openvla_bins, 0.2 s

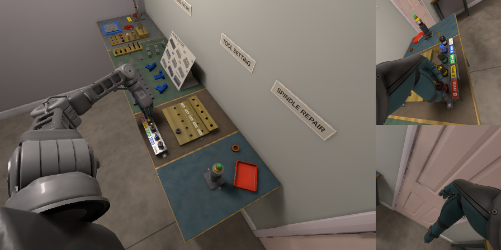R 345 453 52, 0 56 83, 89 -37 25, 96, tips 15 -12 123, 21 106 124, 4 106 125, -13 107 122. L -220 -63 906, 0 56 83, -76 -54 36, 30, tips 15 -23 124, 24 -69 125, 7 -68 125, -11 -42 57. Base. Head 63 56. Camera 781, 0 -56 -83

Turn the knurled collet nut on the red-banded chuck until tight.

128 128 128 128 128 128 255 128 128 128 128 128 128 128 128 128 128 128 128 128 128 128 128 81 59 82 128 126 129 128 129 129 128 128 128 129 130 130 128 128 128 128 128
